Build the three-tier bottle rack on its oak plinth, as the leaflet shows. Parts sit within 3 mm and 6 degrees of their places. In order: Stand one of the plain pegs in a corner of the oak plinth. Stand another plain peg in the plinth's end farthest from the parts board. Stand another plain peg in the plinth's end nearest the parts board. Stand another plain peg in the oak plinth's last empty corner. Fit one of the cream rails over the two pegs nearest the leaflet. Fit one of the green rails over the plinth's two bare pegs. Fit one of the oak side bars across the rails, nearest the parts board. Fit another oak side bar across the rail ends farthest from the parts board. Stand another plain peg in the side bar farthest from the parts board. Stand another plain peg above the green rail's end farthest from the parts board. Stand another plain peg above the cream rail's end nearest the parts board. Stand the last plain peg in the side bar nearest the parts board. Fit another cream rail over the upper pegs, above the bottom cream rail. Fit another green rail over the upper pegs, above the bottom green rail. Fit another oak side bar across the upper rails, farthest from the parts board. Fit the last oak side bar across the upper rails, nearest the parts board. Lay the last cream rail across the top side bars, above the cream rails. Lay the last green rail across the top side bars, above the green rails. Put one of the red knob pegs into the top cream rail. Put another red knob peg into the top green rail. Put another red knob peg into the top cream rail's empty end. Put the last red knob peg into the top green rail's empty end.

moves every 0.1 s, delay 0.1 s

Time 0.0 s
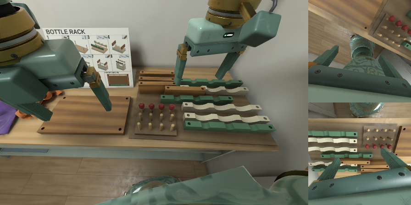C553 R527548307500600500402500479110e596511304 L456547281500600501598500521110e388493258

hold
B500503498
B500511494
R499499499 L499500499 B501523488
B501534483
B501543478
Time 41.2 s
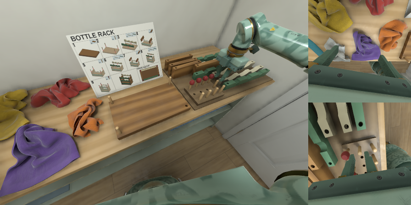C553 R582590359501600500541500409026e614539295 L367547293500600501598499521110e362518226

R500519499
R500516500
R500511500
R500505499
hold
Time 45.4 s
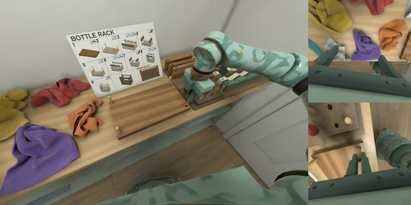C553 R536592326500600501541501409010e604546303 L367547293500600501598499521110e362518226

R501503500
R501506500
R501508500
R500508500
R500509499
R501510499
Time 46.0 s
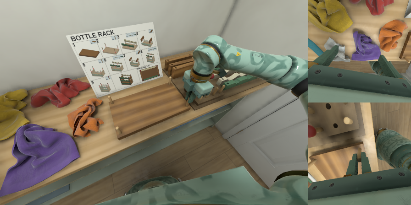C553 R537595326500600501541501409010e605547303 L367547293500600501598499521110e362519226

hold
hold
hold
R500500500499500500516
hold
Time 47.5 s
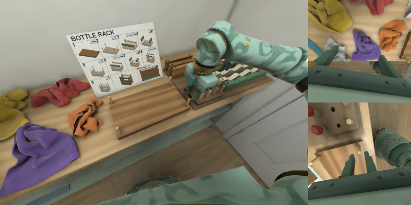C553 R537586326500600500541501409026e605543303 L367547293500600501598500521110e362518226

hold
hold
hold
B501496503
B503485510
B507470520
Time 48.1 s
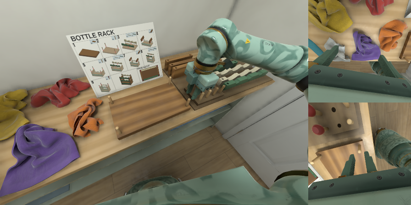C553 R537585326500600500541500409026e605543304 L367547293501600501598499521110e363519226

B511457528
B512450533
B513447535
B512450533
B510460526
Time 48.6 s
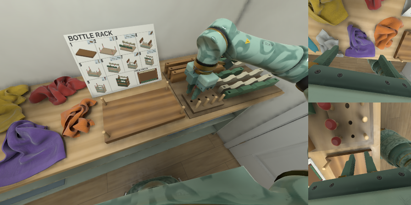C553 R537586326500600500541500409026e604543304 L367547293500600501598499521110e362519226

B506474517
L497500499500500500500 B503488508
B503487508
L499500499 B505475516
B509460526
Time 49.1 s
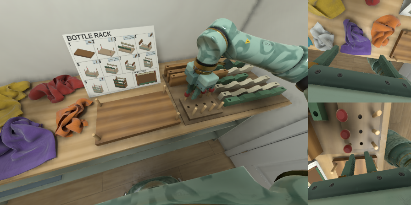C553 R537585326500600500541500409026e605543304 L367547293500600501598499521110e364518227

B512451532
B513447535
B512449535
B510456530
B507468521
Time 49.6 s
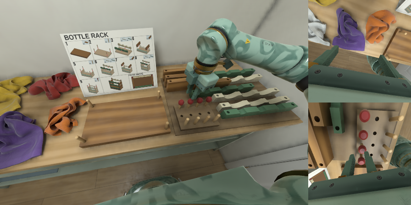C553 R537586326500600500541500409026e604543303 L367547293500600500598500521110e362518226

B504483510
hold
hold
hold
hold
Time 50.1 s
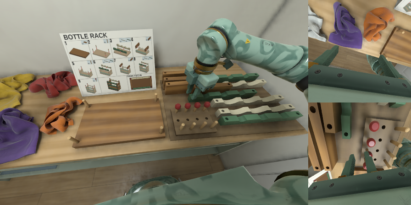C553 R537585326500600500541500409026e605543304 L367547293500600501598500521110e363518226

hold
hold
R507496503500501500500
R516493507500502500511
R530495514500503500500
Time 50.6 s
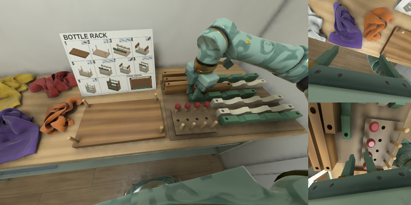C553 R538585326500600500540500408026e605542303 L367547293500600500598500521110e363518226

R541499520500505500500
R549501524500506500500
R551501525500506499500
R551501525501506499500
R551501525501507499500
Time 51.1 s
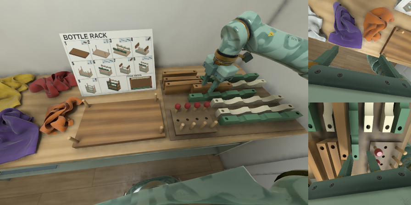C553 R559584337499600500532500405037e615540293 L367547293500600501598500521110e362518226

R552502526500507499500
R552502526500506499500
R552501526501506499500
R551502526501506499500
R551506525501506499500
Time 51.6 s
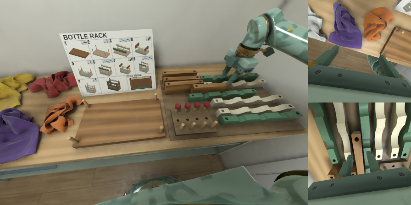C553 R586585351500600500521500402037e620539288 L367547293500600501598500521110e362518226

R549511524500506499500
R542517521500506499500
R533521517501505499500
R521520511
R510516506
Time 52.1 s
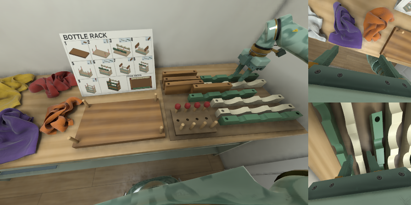C553 R610592362500600499510499401037e617541291 L367547293500600501598500521110e362518226

R503509502
hold
hold
R500499500
hold
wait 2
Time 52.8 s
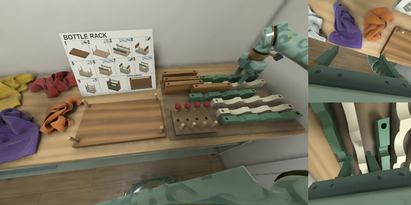C553 R612596364501600500510500401037e617542292 L367547293500600500598500521110e362518226

R500506499500501500500
R500514499
R500521499
R500523499500500501500
R500519499
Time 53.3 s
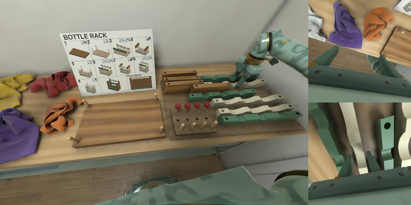C553 R612603364501600500509500400037e617545291 L367547293500600500598500521110e362518226

R500514500500500500500
R500507500
hold
hold
R500499500500500500463
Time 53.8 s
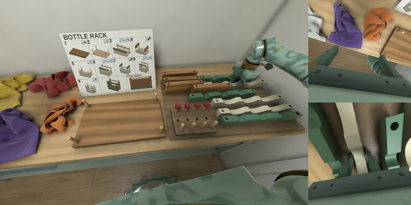C553 R613608364501600500509500400037e616547292 L367547293500600501598500521110e362518226

hold
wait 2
R500499499
R500494499
R500488499
R500481500
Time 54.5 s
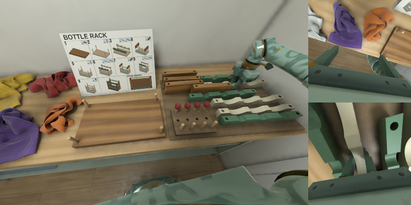C553 R612608364501600500509500400026e616547292 L367547293500600500598500521110e362518226

R500478500
R500480500
R499486499
R500493499
hold
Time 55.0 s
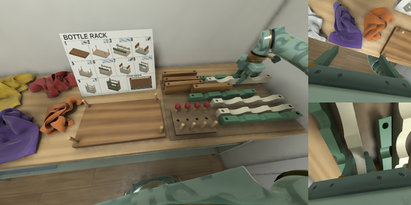C553 R612599364500600500509500400026e617543292 L367547293500600500598500521110e362518226

hold
hold
hold
R498490499
R496480499
R488468497
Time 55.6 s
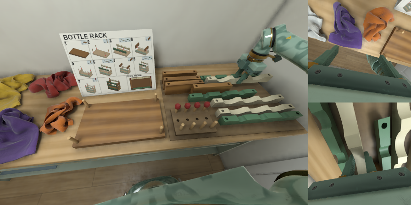C553 R612597364501600500509500400026e616543291 L367547293500600500598500521110e362518226

R477464494
R463473491500499500500
R451486489
R445495488
R445498487
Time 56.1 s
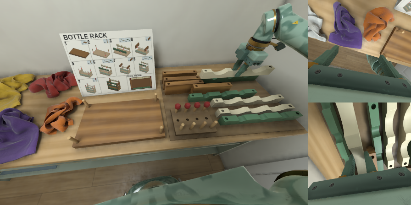C553 R597584360501600501510500400026e617539292 L367547293500600500598500521110e362518226

R444499487e491500510
R444499487
R443499487500499501500
R444499487
R445499487
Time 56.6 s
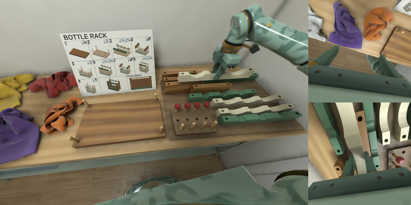C553 R568584354501600501510501400026e611540298 L367547293500600500598500521110e362518226

R444499487
R445499487
R445498487
R445498487500499501500
R445499487
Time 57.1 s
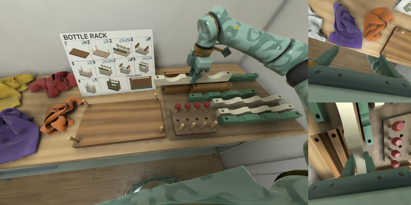C553 R539583348501600501510501401026e598542308 L367547293500600500598500521110e362518226

R445499487
R445499488
R445498488
R445498487500499501500
R445499487
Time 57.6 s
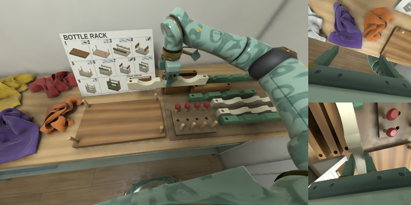C553 R509583341500600501511501401026e576543318 L367547293500600500598500521110e362518226

R446499488
R446499487
R445499487
R445499487500499500500
R447500488
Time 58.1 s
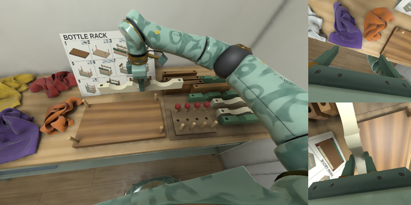C553 R480583335500600501511501401026e549543320 L367547293500600500598500521110e362518226

R452502489
R461505491
R477510495
R490513498e493505497
hold
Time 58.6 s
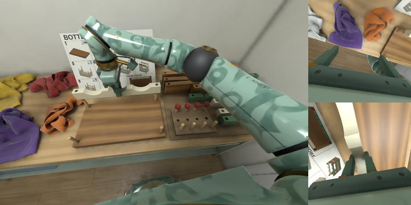C553 R458586330501600501512501401026e528542315 L367547293500600501598500521110e363518226

R500502500
R501499500
hold
hold
hold
hold
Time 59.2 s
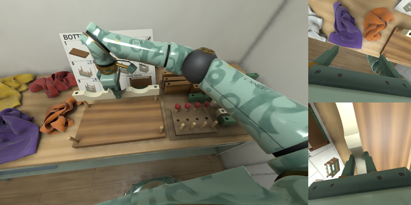C553 R457588330500600501512501401026e527543315 L367547293500600500598500521110e362518226

hold
hold
R501499500
hold
hold
R501499499
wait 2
R501501499
R501505499
R501508499
R500511499
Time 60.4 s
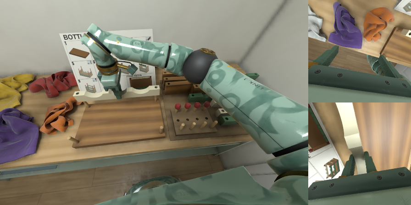C553 R458589330500600501512501401026e528544315 L367547293500600501598500521110e362518226

R500513499
R500516499
R501517500
R501517500
R501516499
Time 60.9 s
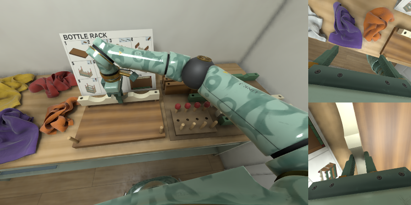C553 R458597330500600501512501401026e528549314 L367547293500600500598500521110e362518226

R500513499
R500507499
R500502499500500500500
hold
hold
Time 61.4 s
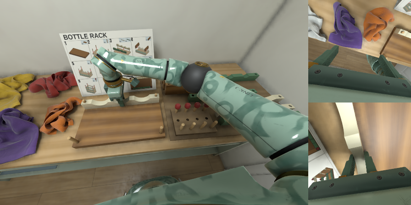C553 R458603330500600501513501401026e528552314 L367547293500600501598500521110e362518226

hold
R500500499500500500516
hold
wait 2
R501495500
R501487500
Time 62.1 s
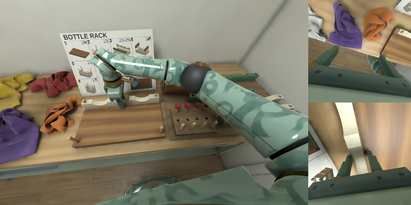C553 R458603330500600501513501401042e528552314 L367547293500600500598500521110e362518226

R501476500
R501468500
R512468504500500499496
R530475509500500498500
R544483514500500498500
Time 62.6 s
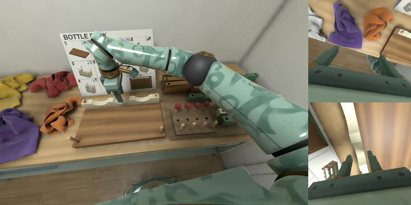C553 R460591330501600501513501401037e530544315 L367547293500600501598500521110e363518226

R551490516500500497500
R553493517500500497500
R554494517500500497500
R554496516500501496500
R554498516500501496500
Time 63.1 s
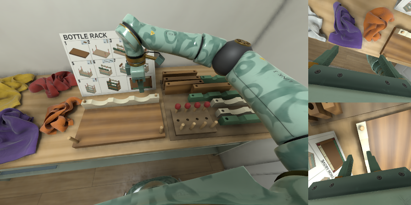C553 R485585339505600502512501401038e552539320 L367547293500600501598500521110e363518226

R554499517500500496500
R554499518500500496500
R554499517500500496500
R554500516500500496500
R553500517500501497500
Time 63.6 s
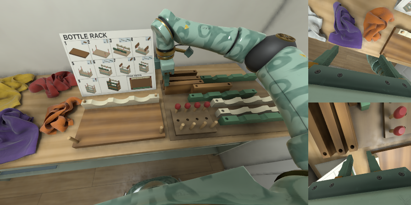C553 R514585348511599502512500401038e574536318 L367547293500600501598500521110e362518226

R553500517501501497500
R554500517501500496500
R553499516500500496500
R553499517500500497500
R553500517501501497500
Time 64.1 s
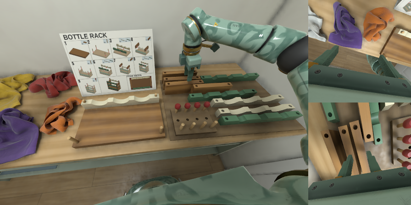C553 R542585357516599502511500401038e590533312 L367547293500600501598500521110e362518226

R553500517501501496500
R553501516500500496500
R553503516500500496500
R553505517501500497500
R552507517501501497500
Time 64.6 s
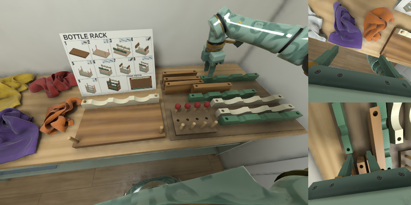C553 R571586366522598502511499401038e601532306 L367547293500600501598500521110e362518226

R552508516501501496500
R551508516501500496500
R551509516501500497500
R548509515501500497500
R542509514501500497500
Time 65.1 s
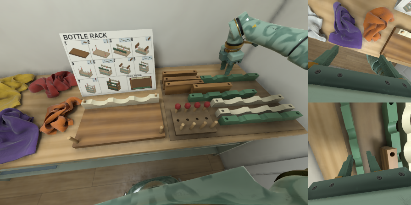C553 R598590374527596502510499400038e604534304 L367547293500600501598500521110e362518226

R530509510
R517511506
R508509503501500499500
R502505501
hold
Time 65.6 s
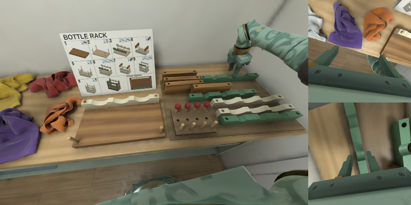C553 R613595379530596502510500400038e602538306 L367547293500600501598500521110e362518226

hold
hold
hold
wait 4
R499506499
R499514498
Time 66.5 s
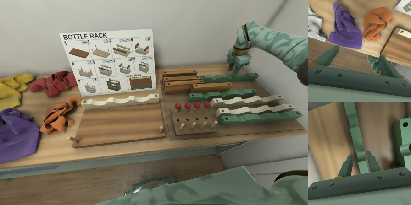C553 R612595379530595503510500400038e602538306 L367547293500600500598500521110e362518226

R499521499
R500523499
R500520499
R500514499
R500507500500500500500
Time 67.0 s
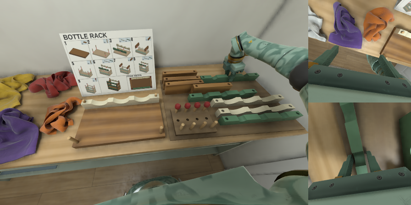C553 R612606379530595503510500400038e601543306 L367547293500600500598500521110e362518226

hold
hold
R500499499
R500499499500500500462
hold
hold
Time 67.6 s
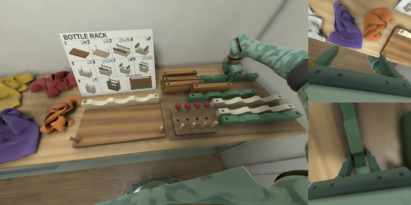C553 R612607379530595503510500400036e601544306 L367547293500600501598500521110e362518226

hold
R500496500
R500491500
R500484500
R500479499
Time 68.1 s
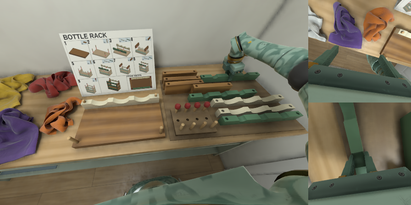C553 R612605379530595503510500400026e601543306 L367547293500600500598500521110e362518226

R500478499
R500483499
R500489500
hold
hold
